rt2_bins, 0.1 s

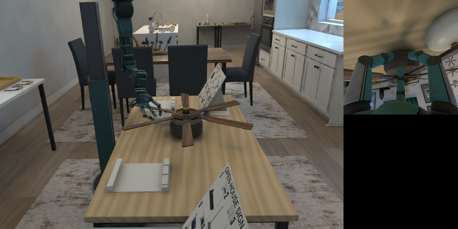R 202 -306 111, 51 -7 -86, 71 61 37, 40, tips 0 -28 152, 24 14 153, -25 14 153. Base. Camera 47 -1825 723, 15 92 -37, 98 -18 -3

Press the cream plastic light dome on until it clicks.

0 135 131 139 105 138 126 186 128 128 128 128 128 128 128 128 128 128 128 128
